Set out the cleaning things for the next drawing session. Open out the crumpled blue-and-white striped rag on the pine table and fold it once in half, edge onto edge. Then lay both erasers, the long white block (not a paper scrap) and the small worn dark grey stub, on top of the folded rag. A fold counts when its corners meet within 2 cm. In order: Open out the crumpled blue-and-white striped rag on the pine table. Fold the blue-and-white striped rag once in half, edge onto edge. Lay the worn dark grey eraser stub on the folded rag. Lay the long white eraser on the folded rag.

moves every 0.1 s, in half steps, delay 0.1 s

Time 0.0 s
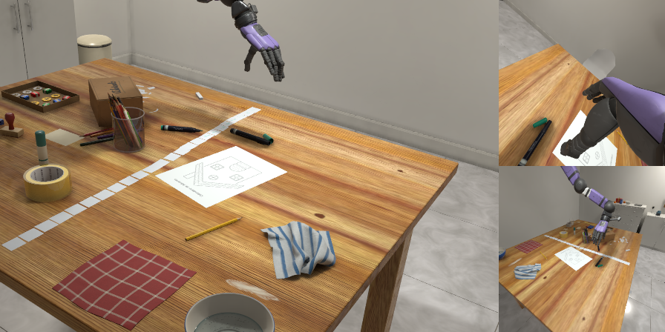C528 R519627634500600500583500444094t515490622i521603619m504605623r487605619l472601598e457546596

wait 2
Ri501500500r500493502l500498501
Ri502500500m501500500r500464501l501481507
Rm502500500r501442485l504457503
Rm502500500r503439464l509440482
Ri501500500r504462462l509452467
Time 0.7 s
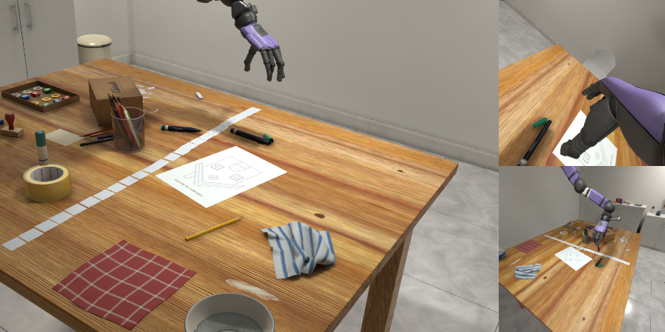C528 R519627634500600500583500444094t515490622i523603619m505605623r487558615l474570605e457546596

Rr503484472
Rr501496490l502495487
Rt500501500m500499500r500499494l502498494
R511504494501496501500t500509500i500492502m500491500
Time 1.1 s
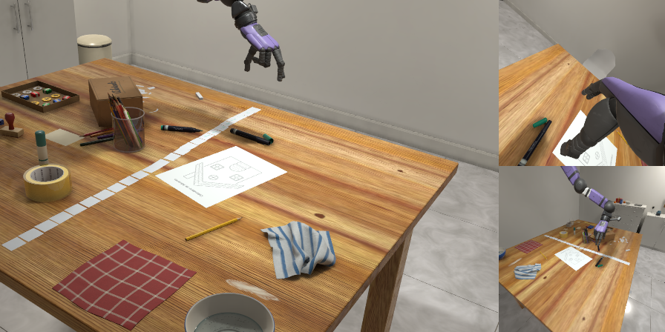C528 R519627634500600500583500444094t515490622i524603619m506605623r491532581l481534574e457546596

R528510487504490504500t500512500i500490503m500488500r500500497
R553518475507482507500t500511500m500488500
R572526468510474509500t500511500i500492502m500488500
R581528458512470511500t500512500i500490501m500488500
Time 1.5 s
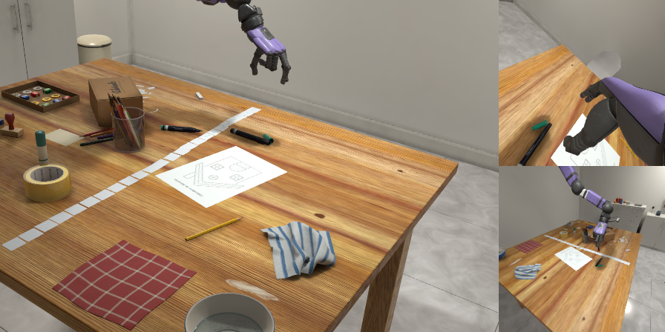C528 R525629631497600503587504450079t515501622i524594622m506594623r491532579l482532571e459550590

R580526456513468512500t500510500i500488501m500488500
R570520453513466509500t500507500i500487500m500488500
R557512446514466505500t500505500i500489500m500488500
R542504438513466501500t500505500i500489500m500487500
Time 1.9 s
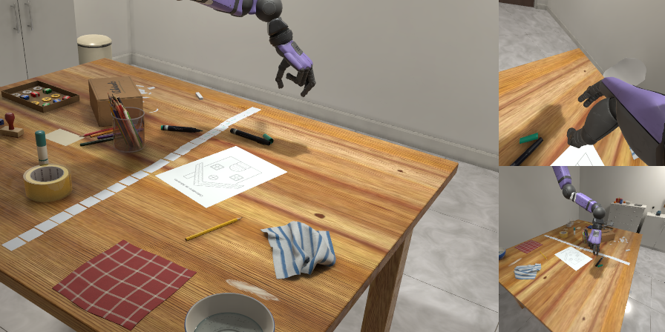C528 R542634622487599509595515473052t515513622i524581623m506579623r491532578l482532571e464557573

R534498436511466499500t500506500i500488500m500487500
R521492432513464498500t500507500i500487500m500488500
R509486430511464497500t500508500i500493500m500494500
R495484428508466494500t500510499i500494499m500496499
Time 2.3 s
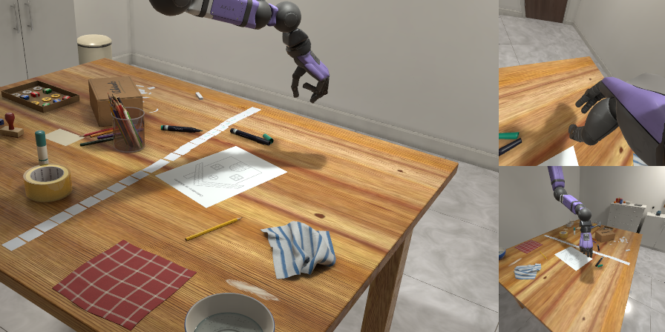C528 R549634606484598514599516503027t515521622i524564623m506561623r491532578l482532571e458562554

R485478433505466491500t500512499i500496499
R470476432502466491500t500502500i500499500
R461474433502464491500t501508497i499496499m500494498r500499497l501500498
R451472434501464490500t500503500i499500500m500500501r500500499l501500500
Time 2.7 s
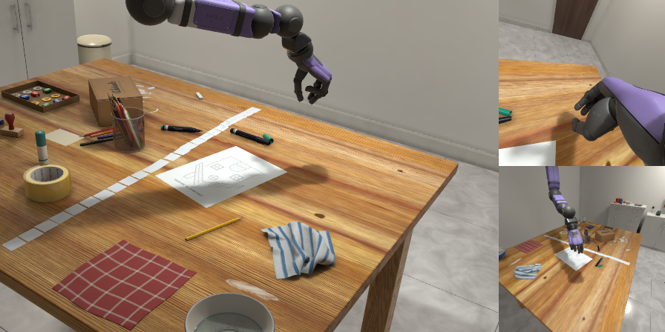C528 R546629593486598513596511526014t515531622i524560622m506559622r491532578l482532571e450564546

R445472439499466489500t500504501i500499500m500501501l500500501
R434472445498466490500r500500501
R427472447494466489500t500505499m500498499r500499500
R420474452491466489500t501517493i499493498m500492496r500499496l501500497
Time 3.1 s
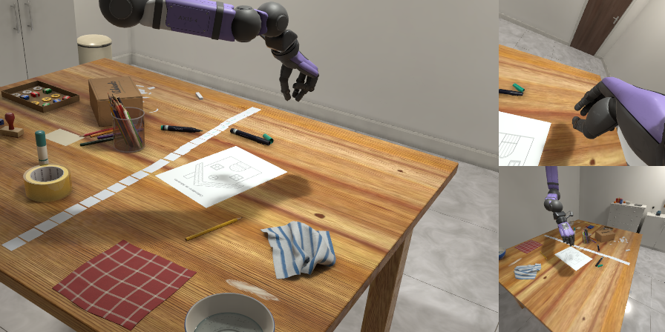C528 R534623580491599509587503550010t516534622i524559622m506558623r491532578l481532570e438565543

R416474456492468490500t499501500i501500500m500501500r500500499l501501500
R427478461494472492500i500502500
R443484470494478495500t499492503r500500502
R468490482494486497500
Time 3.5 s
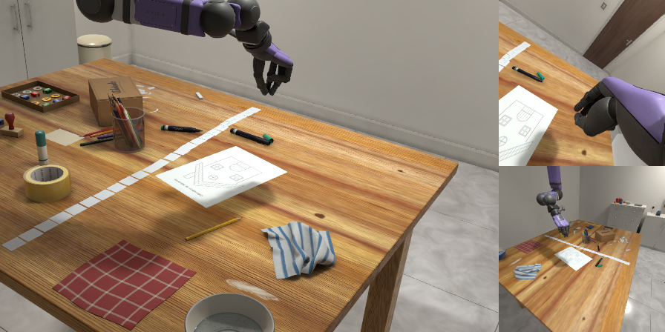C528 R517617570499600502573499569003t515540621i524558622m506557622r491531577l482532570e426563547

R487498494
hold
hold
R503500500r500500499
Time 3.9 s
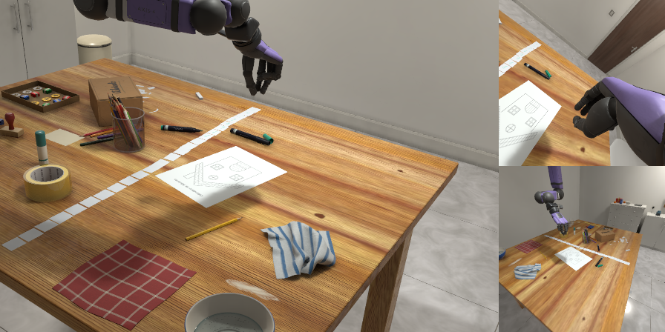C528 R512616567500600500568500573009t515536622i523560622m506559623r491531579l482533570e424563549

hold
hold
hold
R503500500
hold
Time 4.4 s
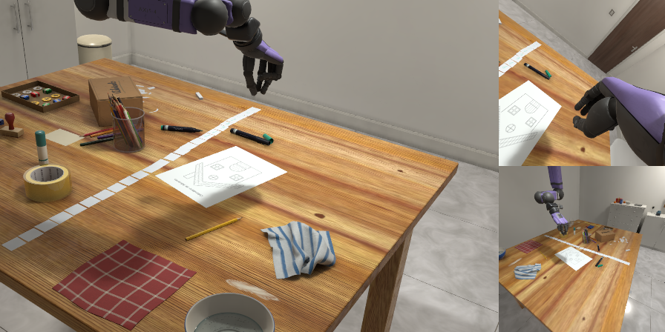C528 R512616567500600500568500573009t515536622i523560622m506559623r491531578l482533570e425563548

hold
hold
B500500499
B501500494
B503500485
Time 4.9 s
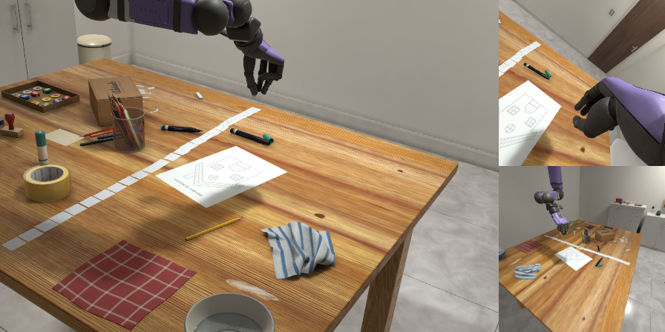C528 R513616567500600500569500573009t515536622i523560622m506559623r491531578l482533570e425563548

B506500475
B509500465
B511500455
B512501447
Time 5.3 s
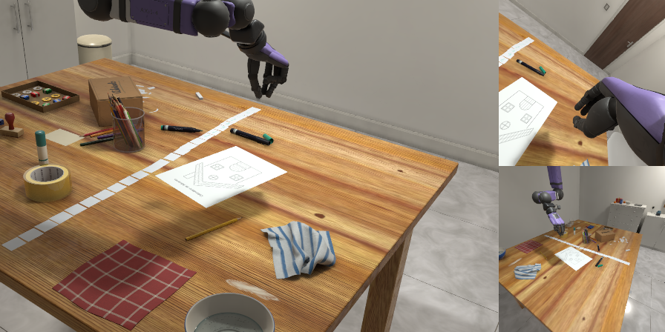C528 R516616561500600500573500568009t515536622i523560622m506559623r491531578l482533570e428563548

B514502440
B516502433
B517503428
B517505425
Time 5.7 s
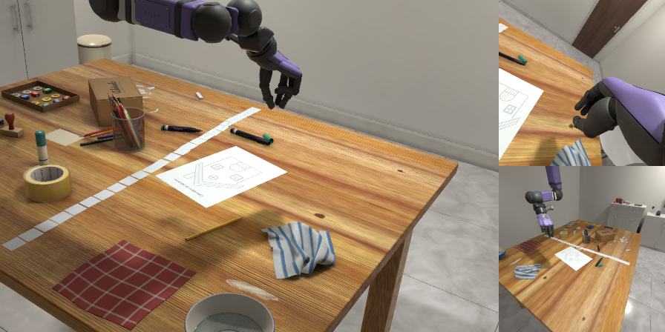C528 R524616541500600500586500551009t515536622i523560622m506559623r491531578l482533570e436563547

B518506422
B518507421
B518508421
B517509422
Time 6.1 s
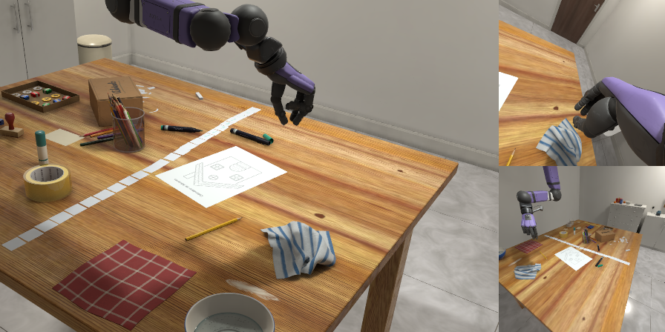C528 R529616521500600500595500532009t515536622i523560622m506559623r491531578l482533570e443563546

B516510425
B514509430
B512509435
B510509442
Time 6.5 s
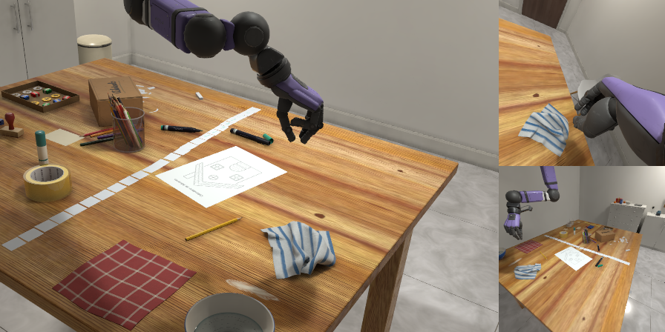C528 R531616498500600500600500507009t515536622i523560622m506559623r491531578l482533570e455563543

B508508449
B506507457
B505506467
B504504477
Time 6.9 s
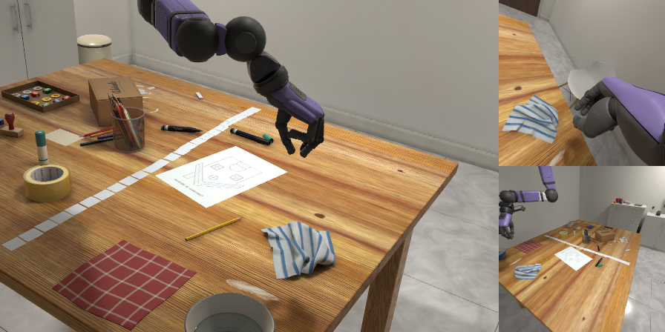C528 R530616485500600500600500492009t515536622i523560622m506559623r491531578l482533570e461563541

B502502487
hold
hold
hold
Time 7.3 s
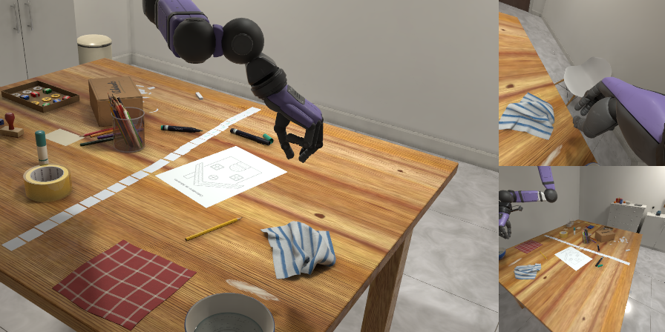C528 R529616482500600500599500489009t515536622i523560622m506559623r491531578l482533570e462563541

hold
hold
R500506500
R500516500e500516500
R500530500e500534498
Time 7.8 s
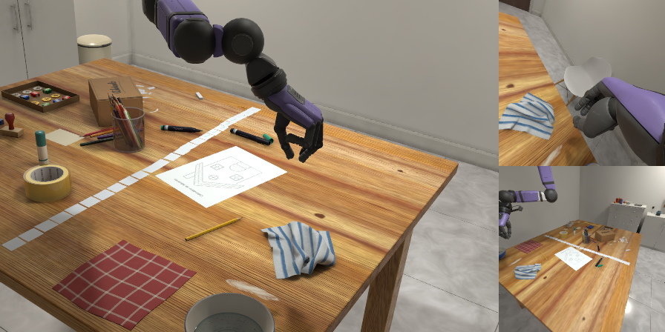C528 R529617483500600500599500489009t515536622i523560622m506559623r491531578l482533570e462564541

R500540500e500542500
R500550500e498540502
R500550500e499540504
R500544500e498540502
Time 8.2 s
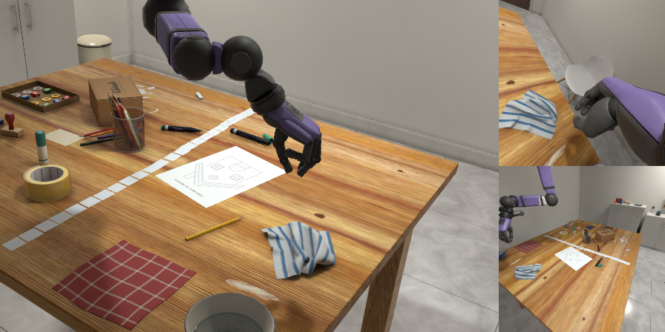C528 R529625482500600500599500489009t515536622i523560622m506559623r491531578l482533570e462571542

R500540500e500540500
R500540500e500540500
R500540500e500540500
R500540500e500540500
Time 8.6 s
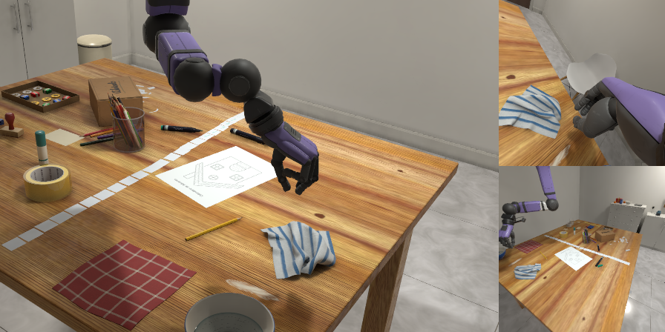C528 R529635482500600500599500489009t515536622i523560622m506559623r491531578l482533570e461580542

R500538500e500540500
R500538500e500540500
R500538500e500540500
R500540500e500540500
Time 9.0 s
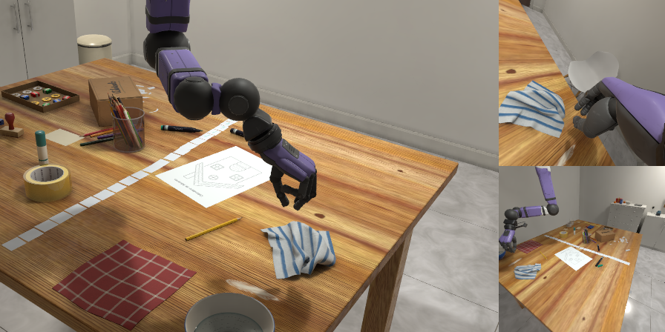C528 R529643482500600500599500489009t515536622i523560622m506559623r491531578l482533570e461589542

R500538500e500540500
R500528500e501542496
R500516500e503530495
hold
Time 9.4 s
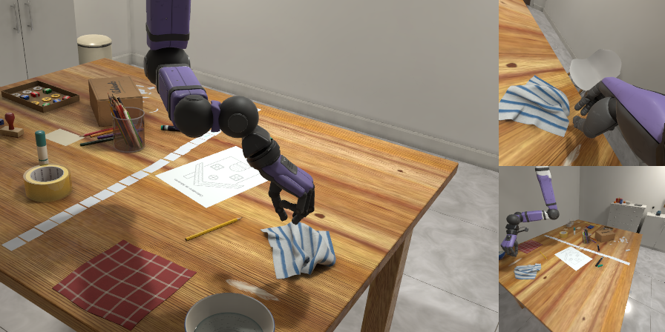C528 R529651483500600500599500489009t515536622i523560622m506559623r491531578l482533570e462598541

R500500500
hold
hold
R500522502500504500500
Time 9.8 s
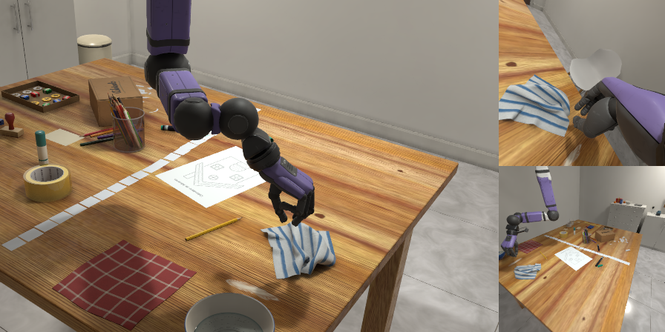C528 R529652482500600500599500489009t515536622i523560622m506559623r491531578l482533570e462599541

R498546502500508500500
R495568505502510500500
R496582503500512498500
R496578503498510500500
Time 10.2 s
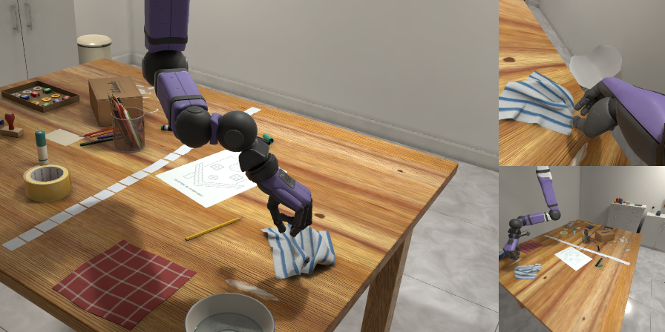C528 R529660483500600501599500484009t515536622i523560622m506559623r491531578l482533570e460598545

R494564503498506500500
R498548498
R500538502
R500530500
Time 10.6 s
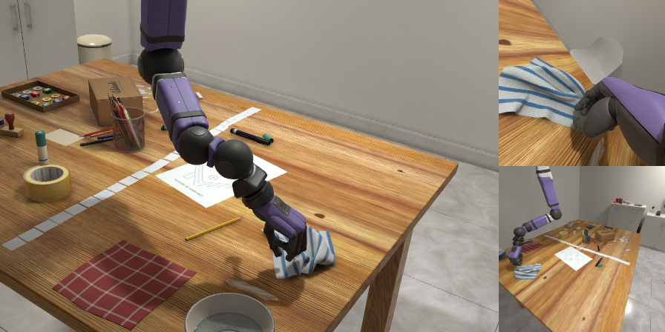C528 R528675483500600500598500479009t515536622i523560622m506559623r491531578l482533570e458598546

R500526500
hold
R500504500
Rt501504499i500503501m500498500
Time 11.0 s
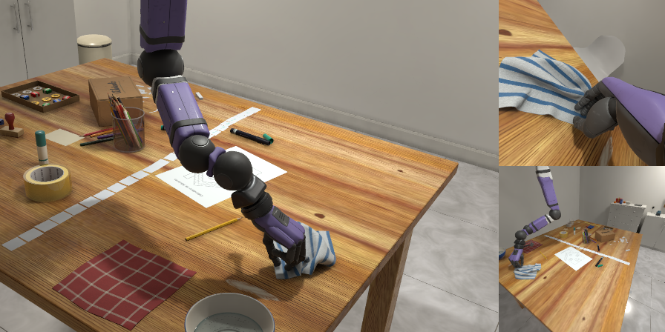C528 R529680483500600500598500480009t515536622i523560622m506559623r491531578l482533570e458598545

Rt501510496i499500500m500495498r500499496l501499497
Rt502516494i499496499m500493497l501499496
Rt501512495r500499496l502499496
Rt501505499r500499496l502499496
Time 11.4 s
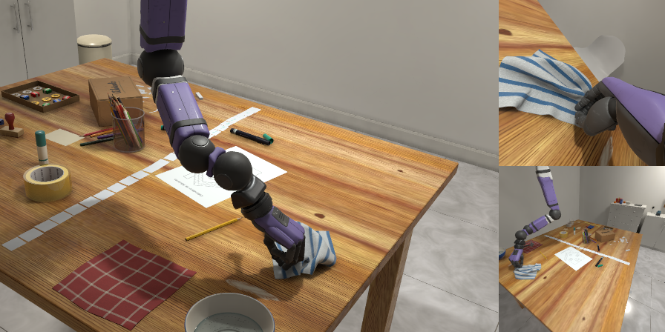C528 R528680483500600500598500479000t516547618i523558622m506554621r492530575l482532567e458598545

Rt500502500i500499500m500498499r500499496l501500496
R500504500t499489504i501501501m500505502r500501503l499501505
R500508500r500501503
R500508500
